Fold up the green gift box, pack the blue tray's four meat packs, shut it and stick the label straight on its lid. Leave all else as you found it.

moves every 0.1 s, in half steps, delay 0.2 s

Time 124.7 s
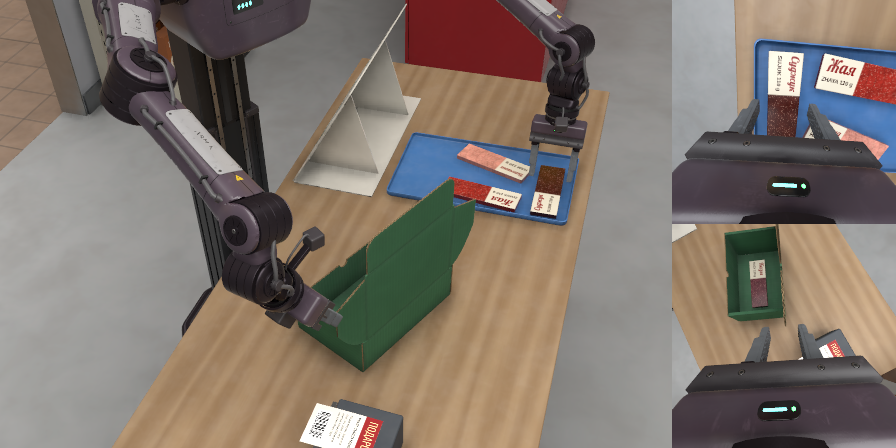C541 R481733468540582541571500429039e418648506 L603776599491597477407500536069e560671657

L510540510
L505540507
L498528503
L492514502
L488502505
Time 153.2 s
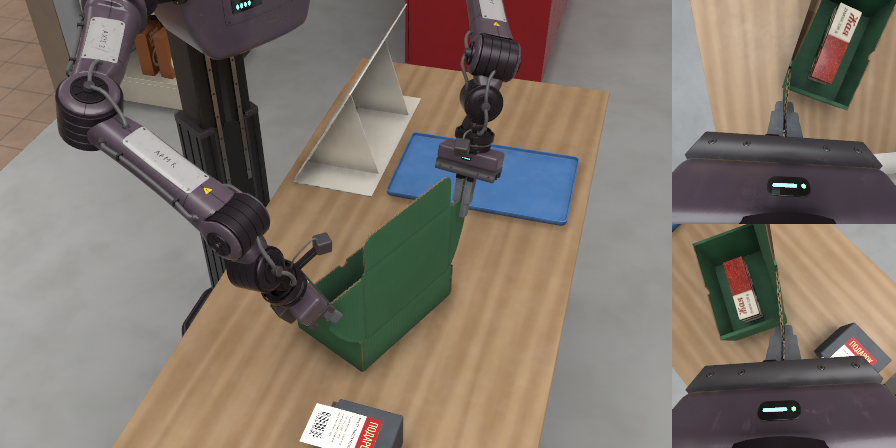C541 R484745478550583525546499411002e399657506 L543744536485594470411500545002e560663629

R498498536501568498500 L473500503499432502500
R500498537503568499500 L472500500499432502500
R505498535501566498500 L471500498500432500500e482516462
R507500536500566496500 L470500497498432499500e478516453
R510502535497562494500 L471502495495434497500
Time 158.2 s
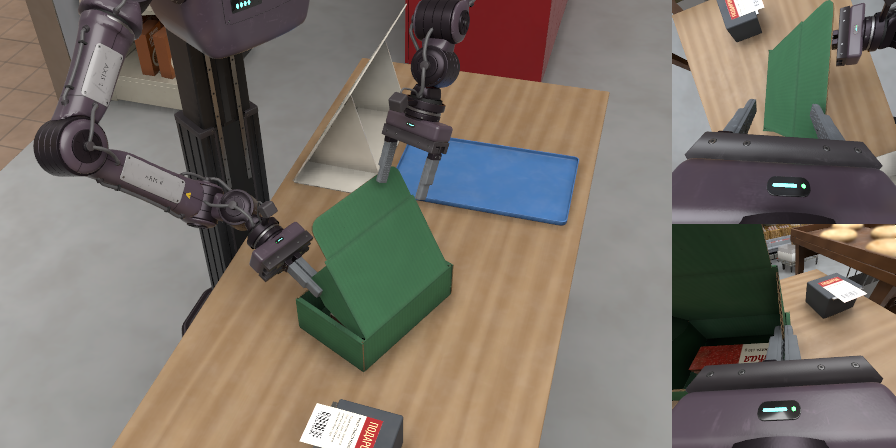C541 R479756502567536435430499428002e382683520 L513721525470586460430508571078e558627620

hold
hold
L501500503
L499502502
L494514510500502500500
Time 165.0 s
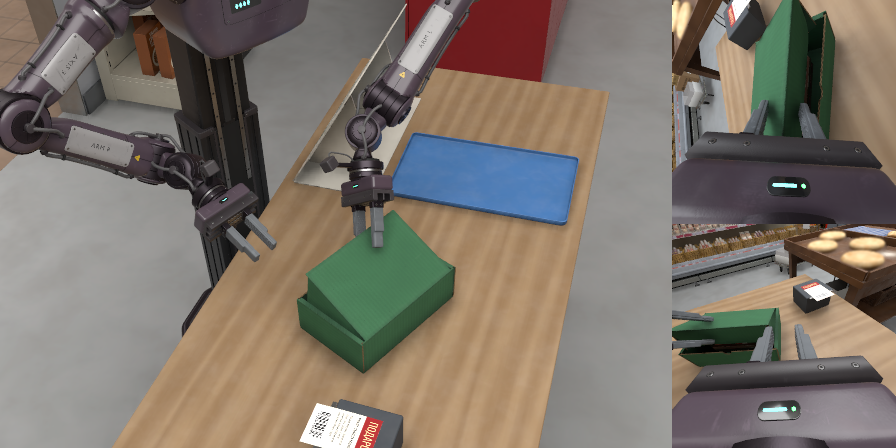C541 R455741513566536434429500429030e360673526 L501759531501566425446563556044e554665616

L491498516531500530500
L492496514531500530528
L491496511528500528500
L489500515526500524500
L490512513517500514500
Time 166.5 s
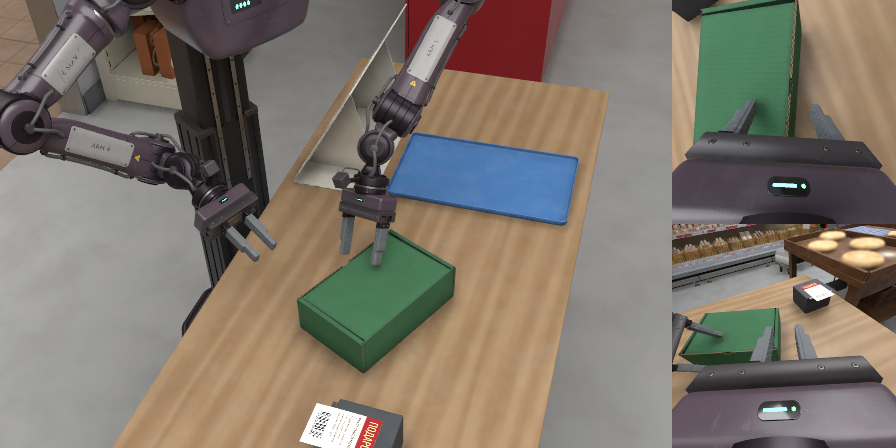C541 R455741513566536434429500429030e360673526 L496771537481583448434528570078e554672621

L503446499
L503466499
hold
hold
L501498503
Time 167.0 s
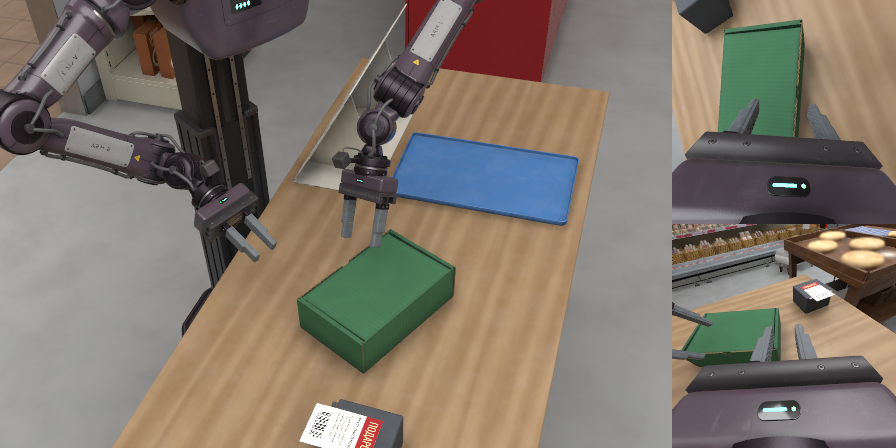C541 R455741513566536434429500429030e360673526 L497759536481583448434528570070e557667623

R502500497496498502500 L504496498502500501460
R505506466480488511500 L527492474513498501460e492480466
R509512432459476523500 L552488449526498499460
R510516414452470528500 L563484435531496499500
R510518414451470530500 L563482435533496498500
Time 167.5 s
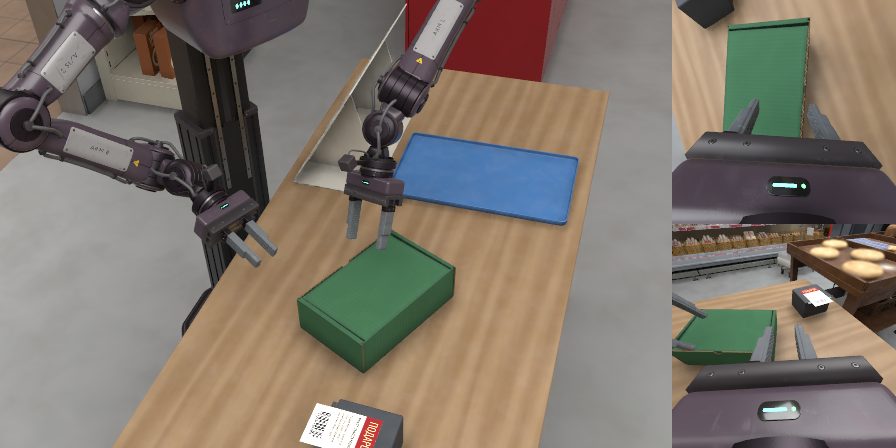C541 R456742508568533434434488426030e360672525 L501757532481586453433523571070e556665620

R510516418451470530500 L561480438533496498460
R510516423452470528500 L557480445531496499460e431466407
R508516422452470528500 L536486470519496499467e449474441
R511516421451470530500 L513490489e476490477
R512516422451470530500 L502498504
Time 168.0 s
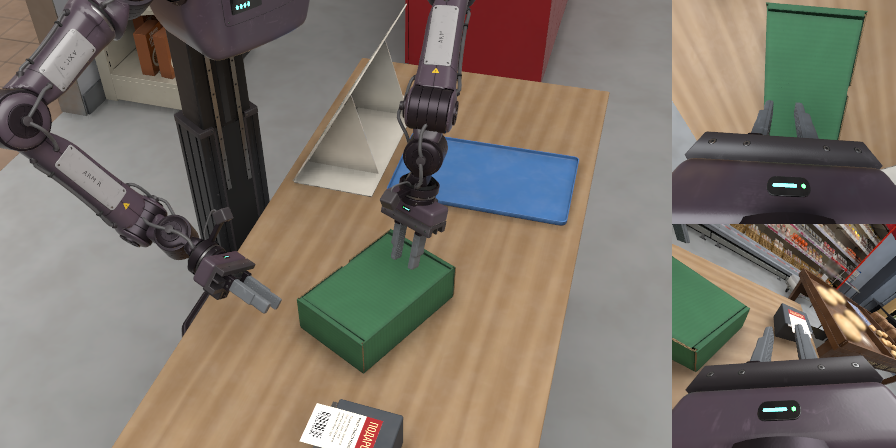C541 R459748484579523443467438429030e363669522 L517753514482596480431502572030e544657598

R512518422451470530500
R512518419451470530500e551516479
R510520418452470528500e561522482
R508520417452470528500e566532489
R508520426455474527500e571540497
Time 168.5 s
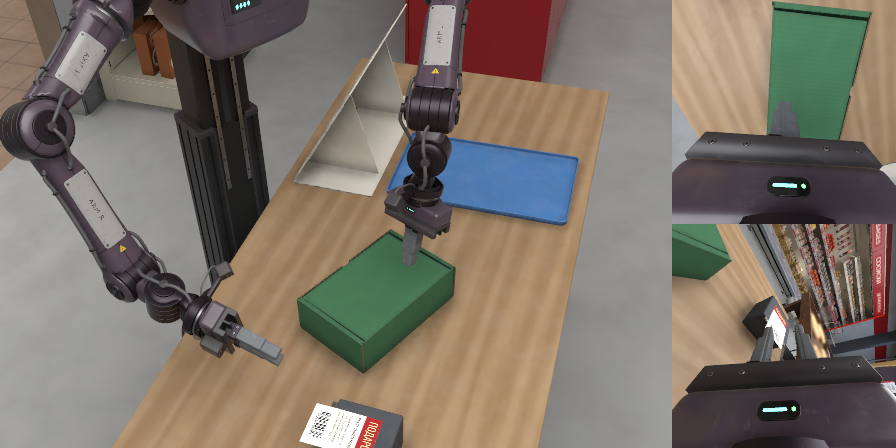C541 R462753460587522457505407463030e372672517 L518753514483597481430502572000e542656596

R504508456471484518500
R500500488
hold
R500496504
hold
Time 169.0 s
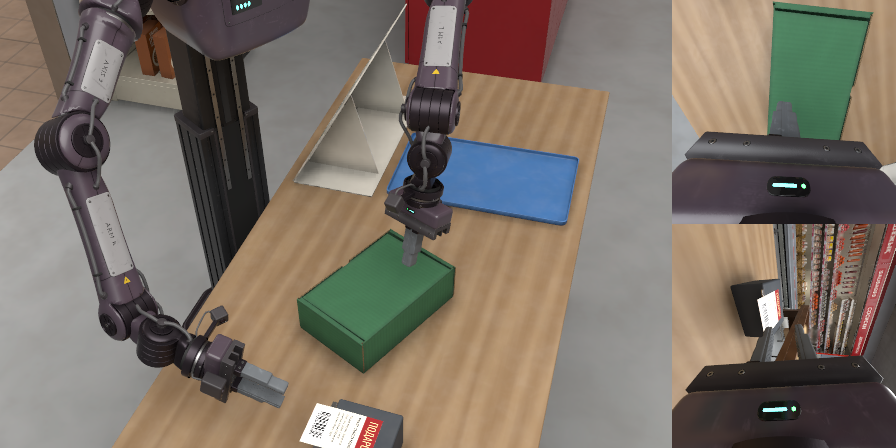C541 R463757447590526465524403491030e385678516 L518753514483597481430502572000e542655596

hold
hold
L501498505
hold
hold
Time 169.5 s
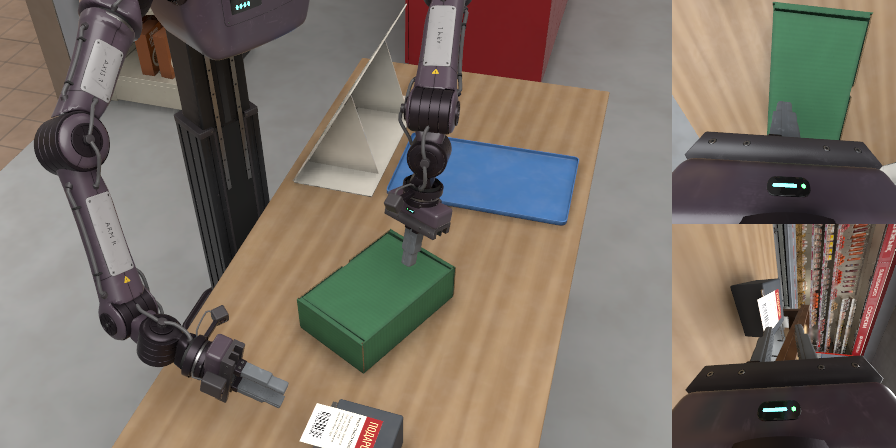C541 R463757447590526465524403490030e385678516 L518753514483597481430502572000e542656596

hold
R511518497
R525536493498498499500
R529540494
R528530491497498501500e585574553
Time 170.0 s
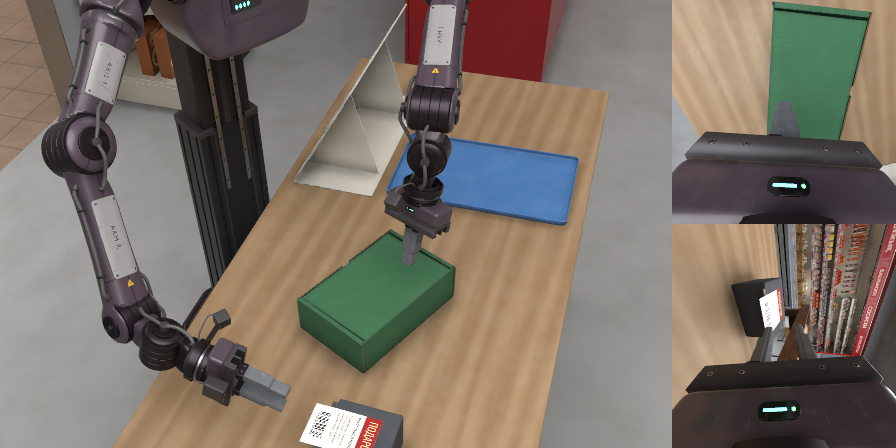C541 R465760446590526465524403491030e387680517 L518753514483597481430502572000e542655596

R518528497499500502490e580554546
R513522501502502501500e559526527
R519510499e540506507
R525502493e538496499
R524500495
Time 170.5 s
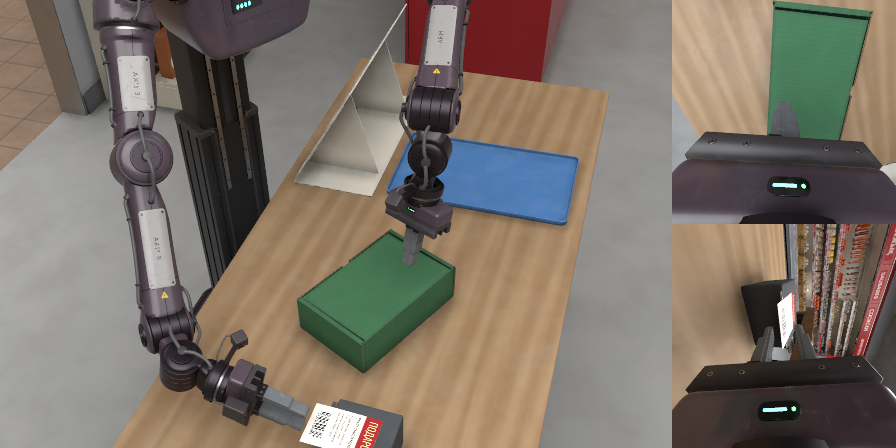C541 R471768444590526466524403491022e406696528 L518753514483597481430502572000e542655596

hold
hold
hold
R499492506500500500480
hold
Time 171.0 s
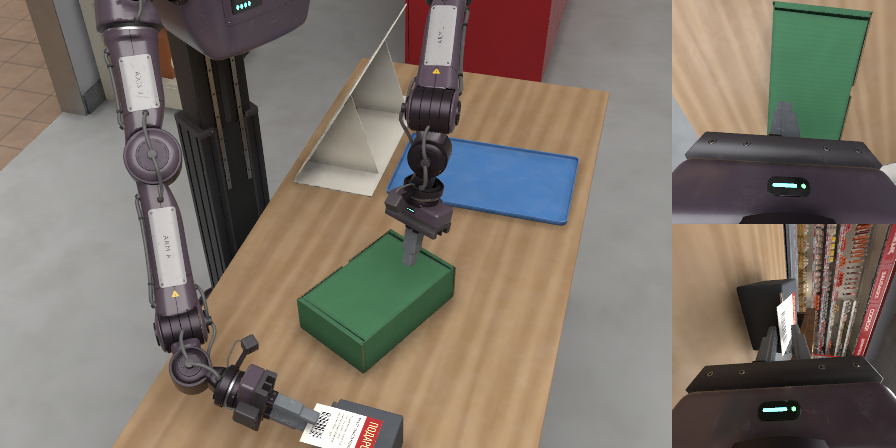C541 R475770442590526466524403491020e411696528 L518753514483597481430502572000e542655596

L501498503
hold
hold
hold
R499494502500500504500e490496494
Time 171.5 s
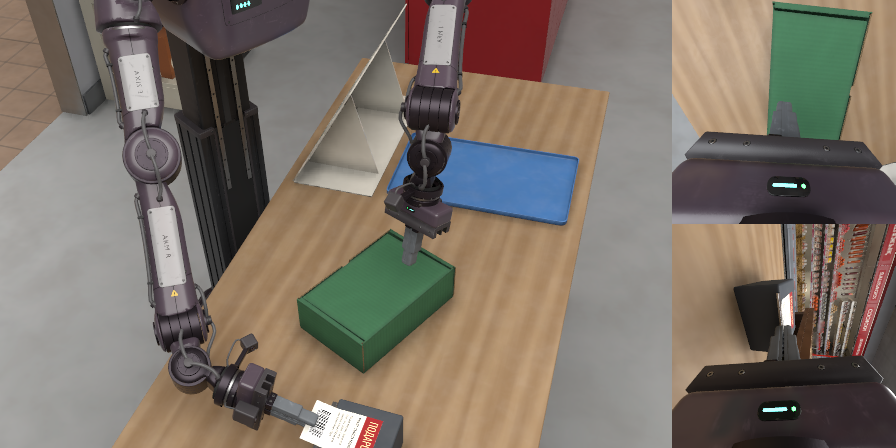C541 R475769442591525466523403491000e411696527 L518753514483597481430502572000e542655596

R501474503e453488482
R500456504500500500500e422470467
R498452512e422454463
R497436510
R500424509
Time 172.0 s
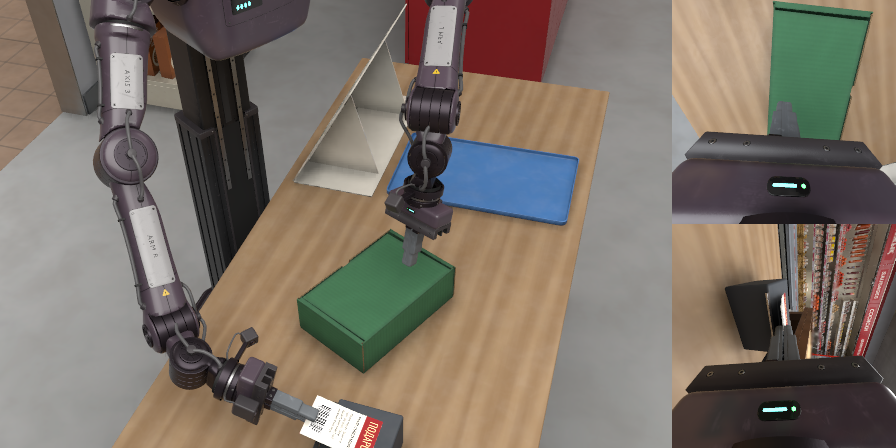C541 R475763442590526465524403491000e401692523 L518753514483597481430502572000e542656596

R500440507
R503474506
hold
hold
R511490545500506500500e481480494
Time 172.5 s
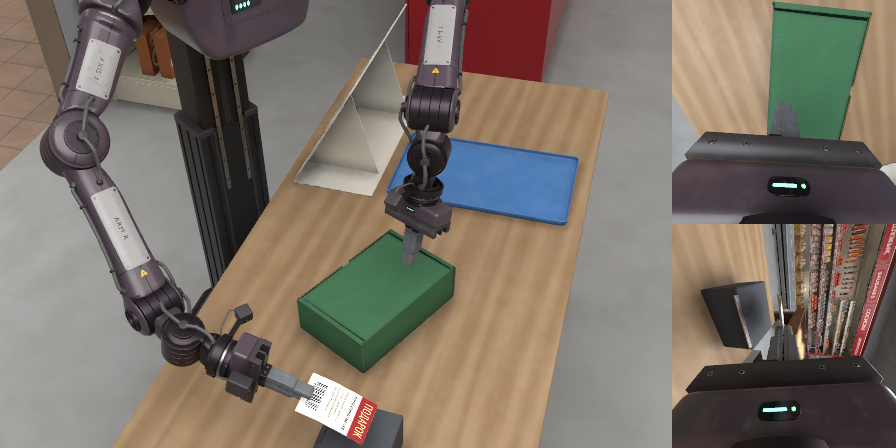C541 R475751442590526465524403491000e386678516 L518753514483597481430502572000e542655596

R520484590500512500500 L499498506
R522480611500516500500
R524480620500518500500
R528484624500518500500
R531488624500518500500
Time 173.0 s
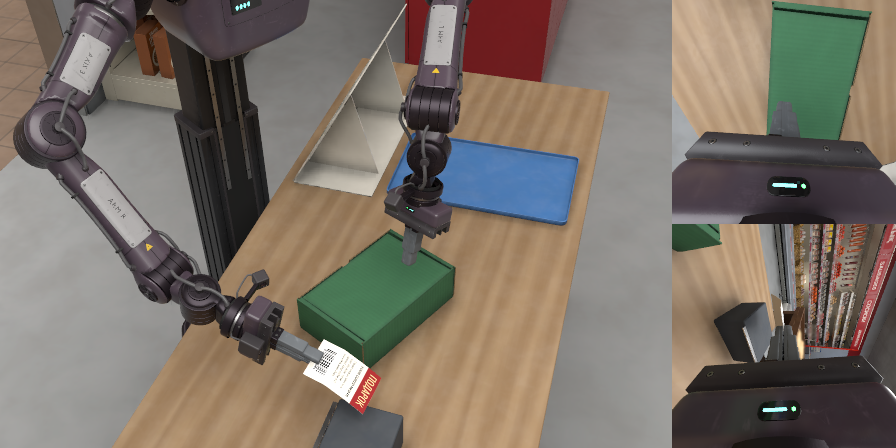C541 R479748461586526457523403489000e377673516 L518753515483597481430502572000e542655596

R530494621498518499500e516530509 L499500502500498500500
R529502623499518497500e532546513
R528508624501518498500e543564522 L501498503
R526514623500518500500e553576533
R527514622498520499500e564586546
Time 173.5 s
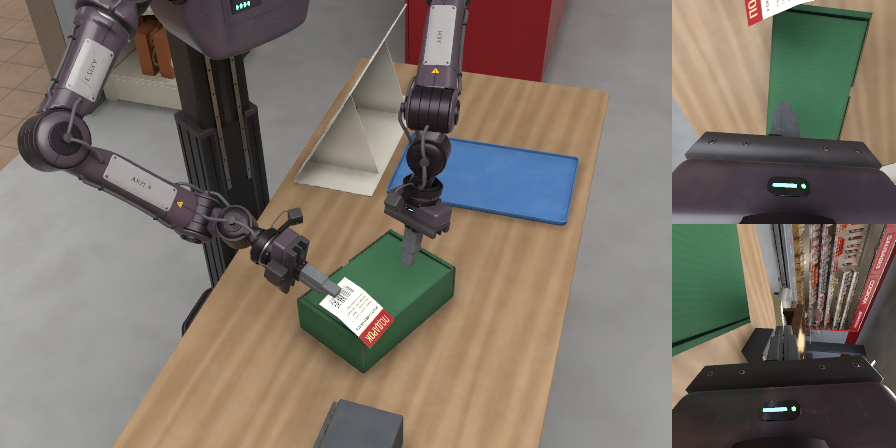C541 R487747494577526442521403485000e377678519 L518753514483597481430502571000e542656596

R527514622498520499500e561594570
R519512592500514500500e539574568
R507504541
hold
hold
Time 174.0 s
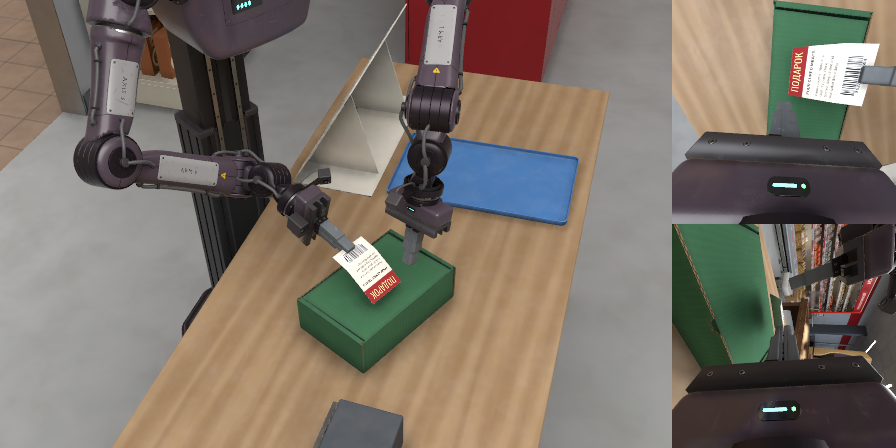C541 R493751522568527431519404481000e390700533 L518753515483597481430502571000e542656596

R500500500
hold
hold
L499496506
hold
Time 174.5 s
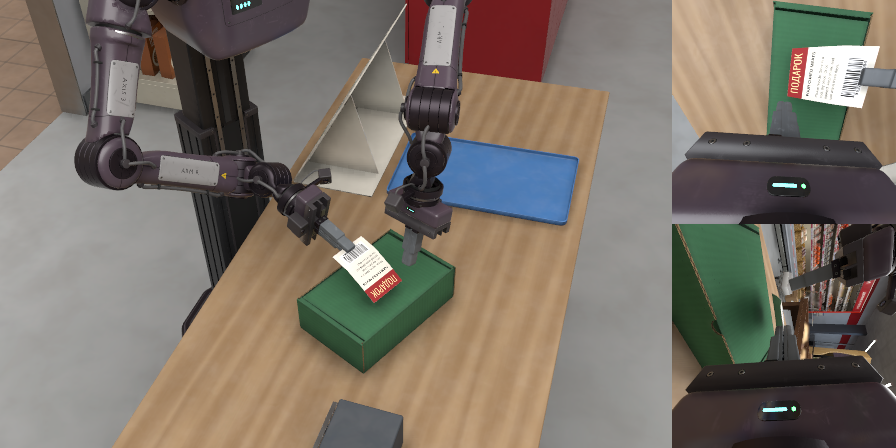C541 R493751522568526431518403481000e390701534 L518753514483597481430502571000e542656596

hold
R501504503
R505536507e504522530
R508568514e513534546 L497500501
R504564514 L477516487
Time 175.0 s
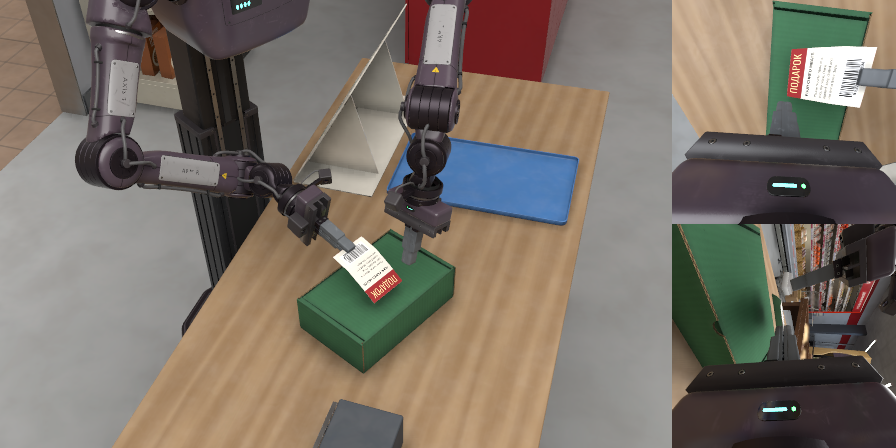C541 R493752522568526431518403482000e391701534 L518753515483597481430502571000e542656596

R501540505 L456534472
R497520501 L456552472
R497506501 L469560482
L483552493
R501498503500500500510 L497536501
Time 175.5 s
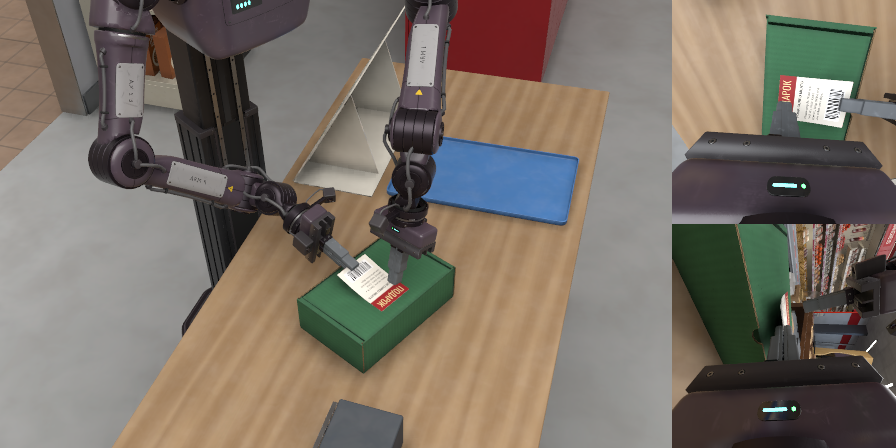C541 R494765524568526431518403482000e393706542 L510762509483597481430502571000e533660590

R502498504500500500508 L502518504
L502504504
R500498504
R495498504
R484492516
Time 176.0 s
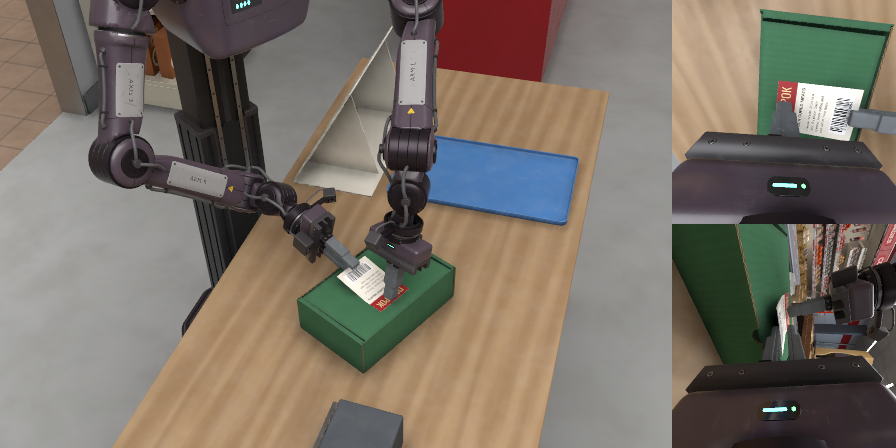C541 R494765524568526431518403481010e393706542 L509768508483597481430502571000e527666588

R470482531e475502511
R461456535e451500518
R458430529498502499510e431494520 L500504504
R451420513e418482518
R444422498e411470514 L500502504
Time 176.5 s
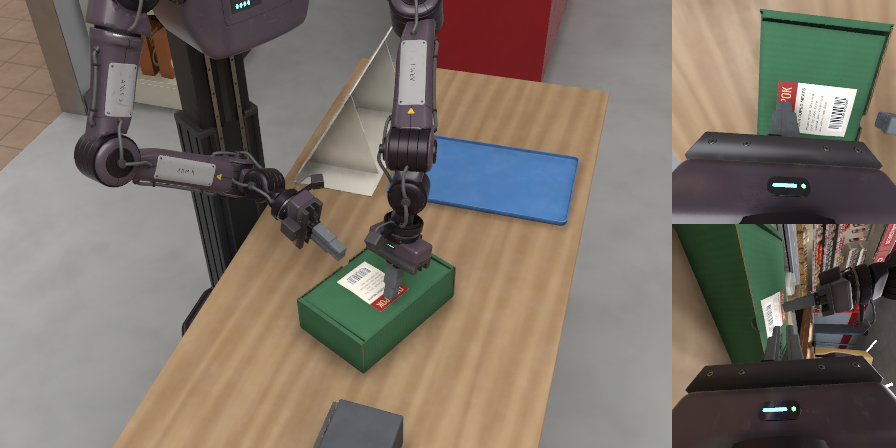C541 R487758530568526431518404481006e387706544 L509768508483597481430502571000e527666588

R439424486e410458508 L498494508
R437426482e422448492 L493484512
R435426481 L485486519
R441432482 L478496527
R465458489 L484510521
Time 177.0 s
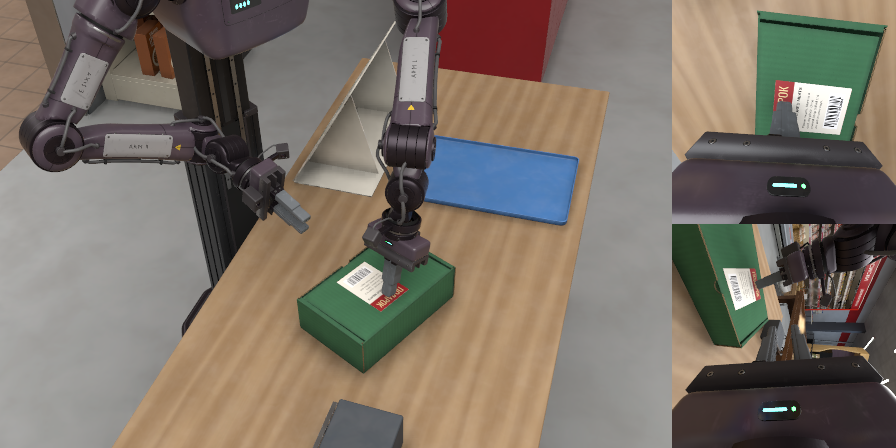C541 R471737528567526431518403481020e364697547 L508766509483597481430502571000e529665589

R489484499 L495518509
hold
hold
L497494505
R500500500 L494484510
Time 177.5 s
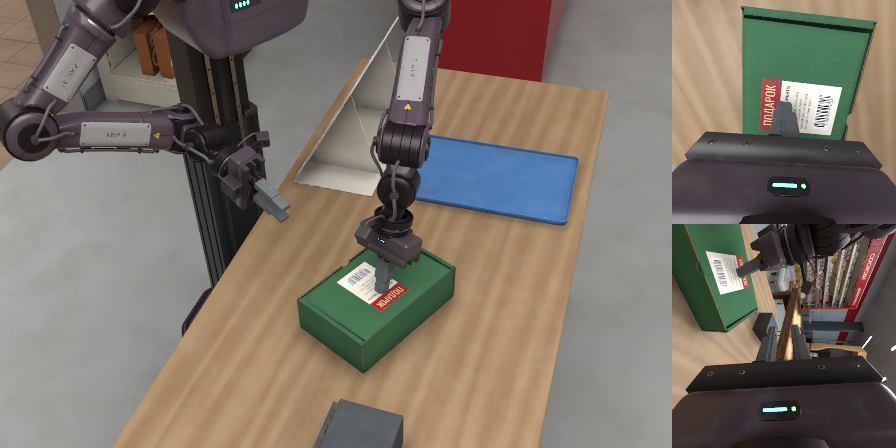C541 R465730526568526431518403482020e356688543 L505768512483597481430502571000e531666591

L485484519
L478496527e514494508
L484510521
L495516509
L499514502
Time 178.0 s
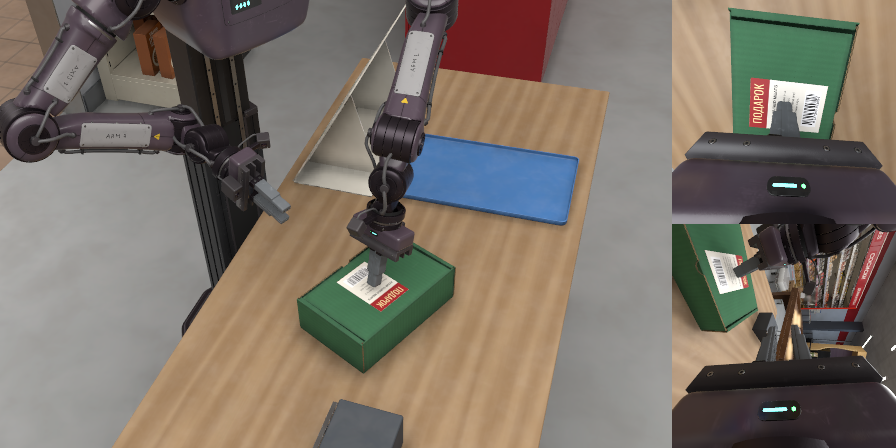C541 R465730525568525431518403482020e356688543 L502767516483597481430502571000e534665592

L499504502
L498492503
L493482508
L483484518
L478496527
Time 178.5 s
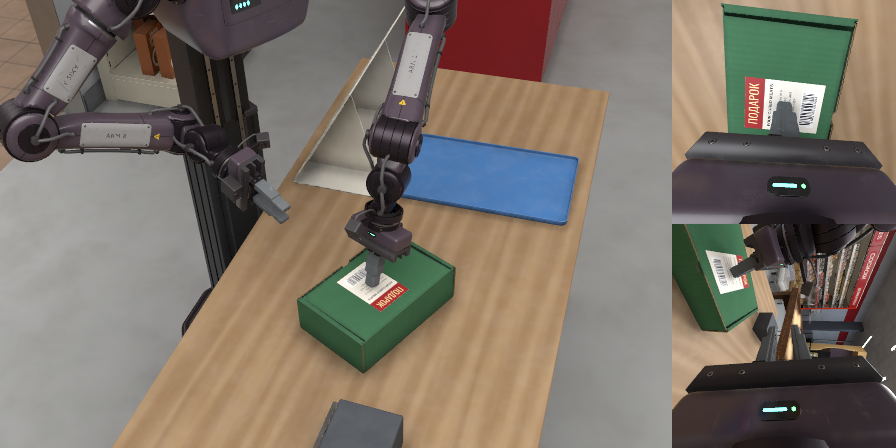C541 R465730525567526431518403482020e356688543 L501768517483597481430502571000e534665592

L484510521
L495518509
L501514503
L499502502
L497492505
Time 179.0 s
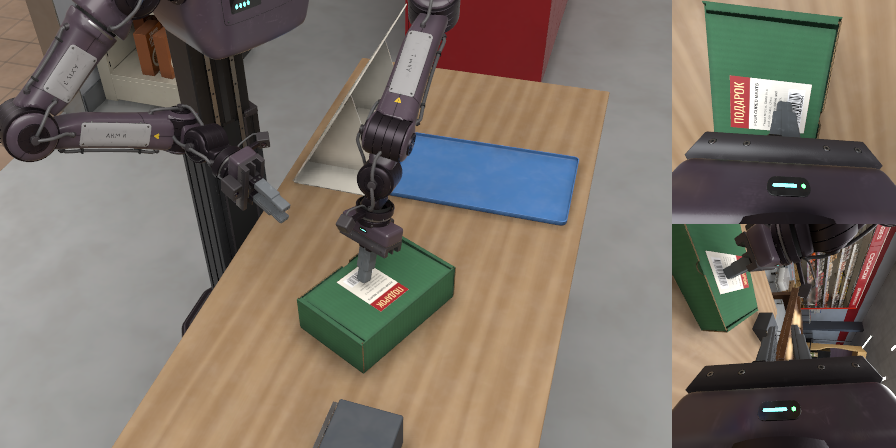C541 R464730526567526431518403482020e356688543 L498769520483597481430502571000e536666594

L492482509
L485484519
L478496527
L484510521
L495518509
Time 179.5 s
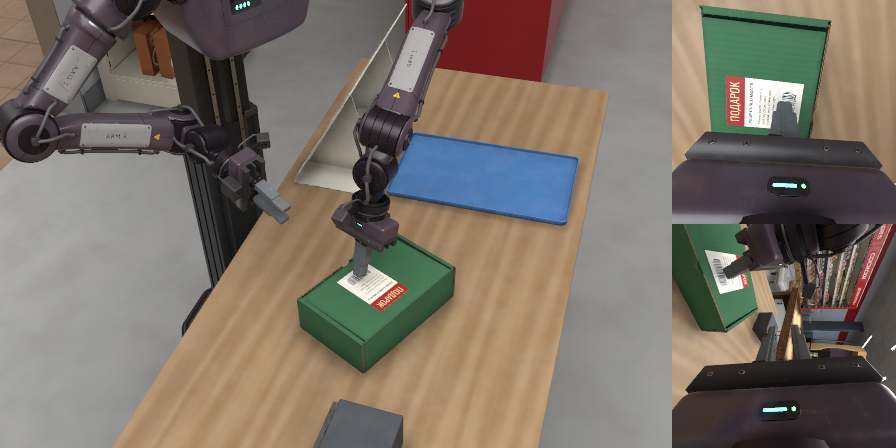C541 R465730525567526431518403482020e356688543 L495766523483597481430502571000e538665595

L501514503
hold
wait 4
R499498502
hold
hold
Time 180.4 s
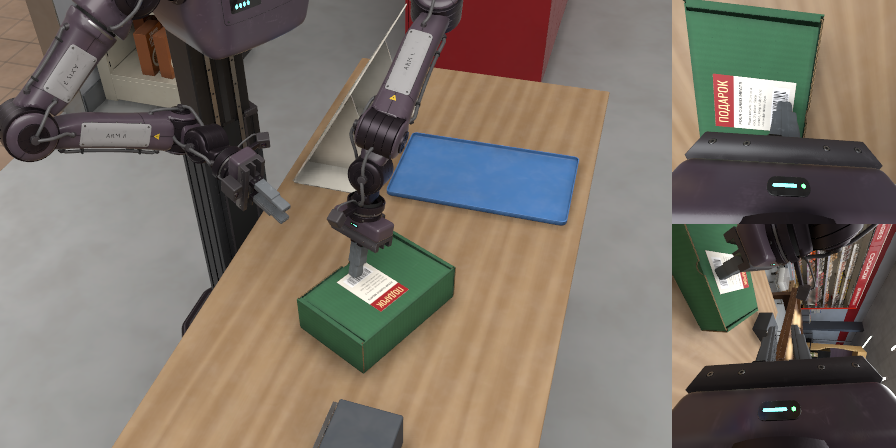C541 R464730525567526431518403482020e356688543 L494769524483597481430502571000e537667596

R493494496500500500540 L507464511497502501540e521474507
R488490489500500500540 L518426524497502501540
R485488487499500502540 L535416543500500500540
R484486488499500502540 L547428559502500501540
R484486488500500500540 L553436565500500500540
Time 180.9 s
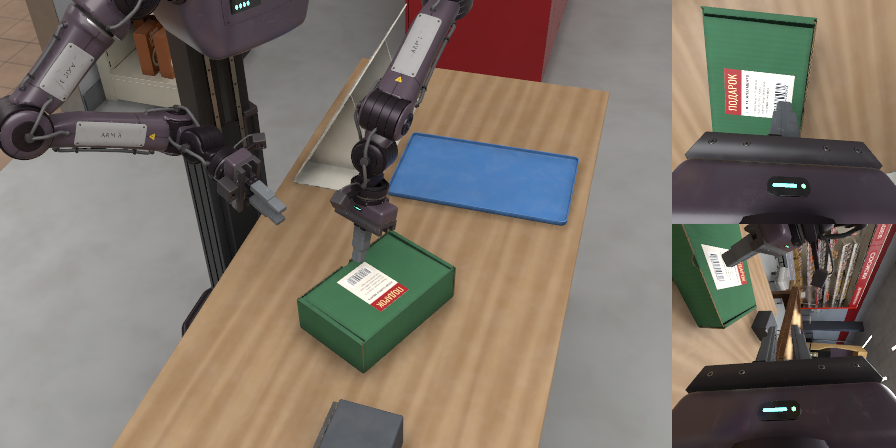C541 R463729523567526431518403481027e355686541 L496759527483596480430503572000e542662598

R484488488500500500532 L554440567500500500540
R485488487 L554442567500500500540
R486488488 L554442567502500501540e541462574
R491492495 L554442567502500501526e536456578
R496496500 L549446563
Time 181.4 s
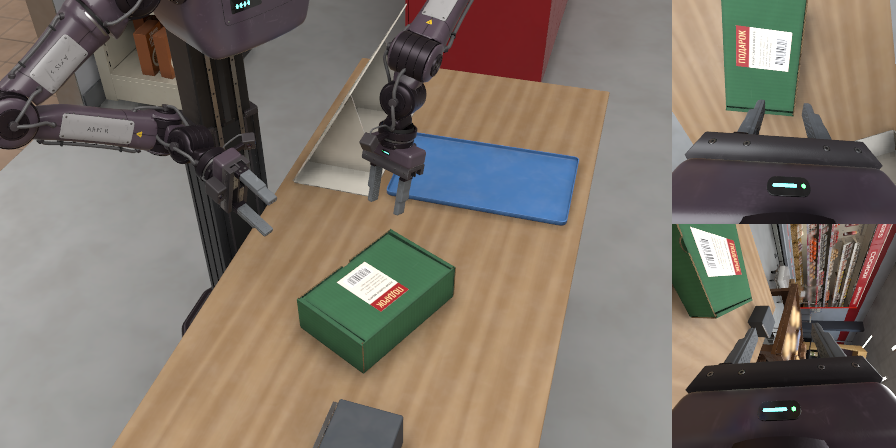C541 R458726519567526431518403481080e352678538 L511742545483597480430503571061e558652617

L532466541
L510488515
hold
hold
hold
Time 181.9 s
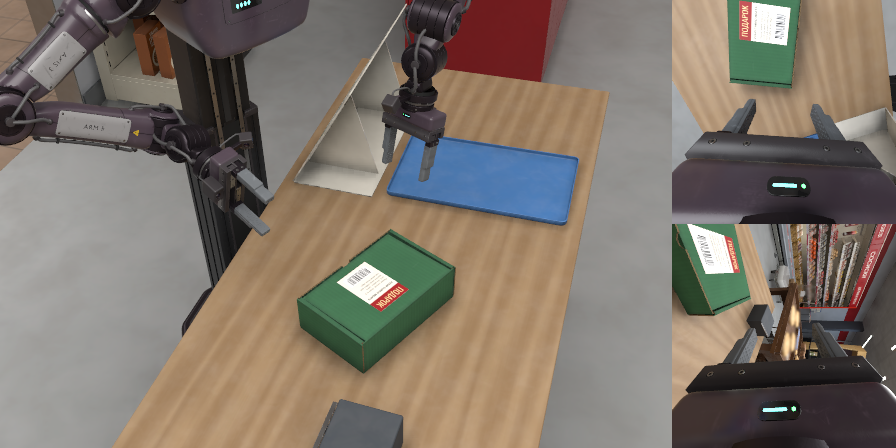C541 R457725519567526431518403482080e351676537 L520733556483596480430502571079e564645632

hold
R499498506 L499500502
hold
hold
R499500502
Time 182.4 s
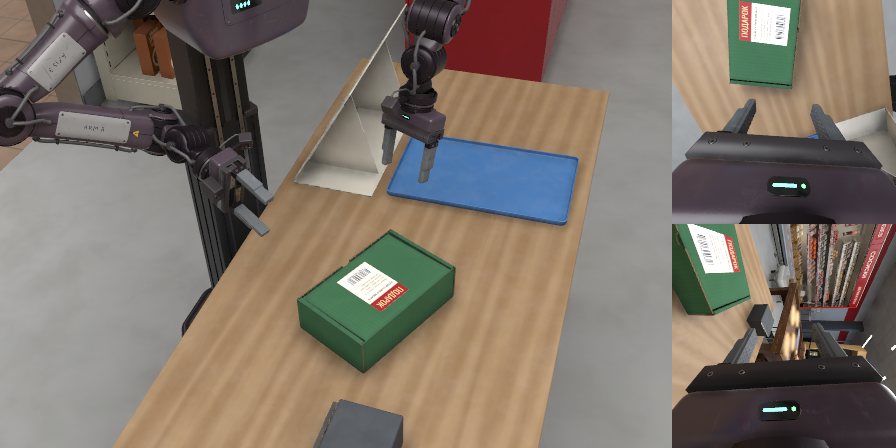C541 R457725518567526431518403482080e351676537 L519733555483597481430502571079e564645632

hold
hold
hold
hold
hold
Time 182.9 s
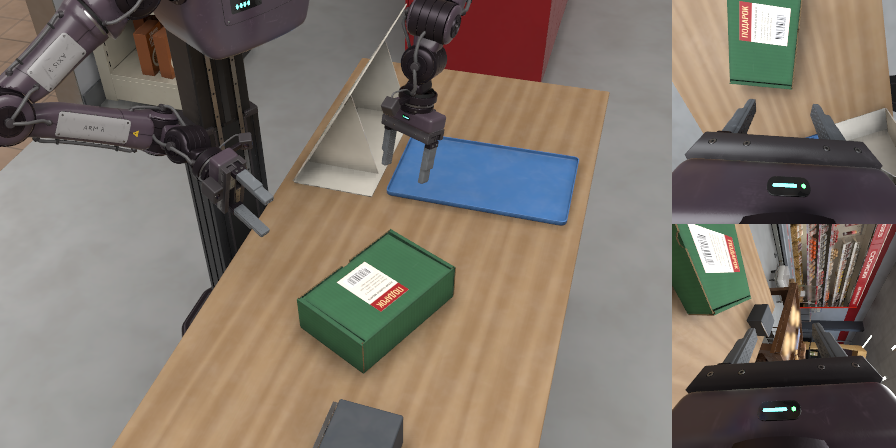C541 R457725518567526431518403481080e351676538 L519733555483597481430502571079e564645631

hold
hold
hold
hold
hold
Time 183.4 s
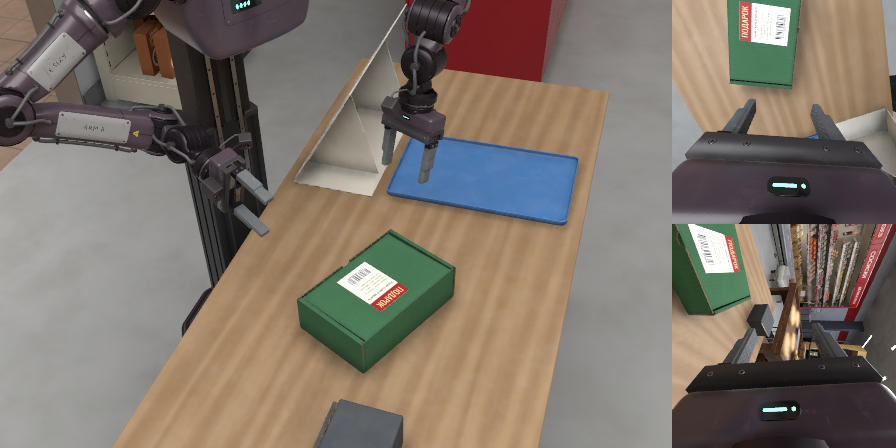C541 R457725518567526431518403481080e351676538 L519733555483597481430502571079e564645631

done
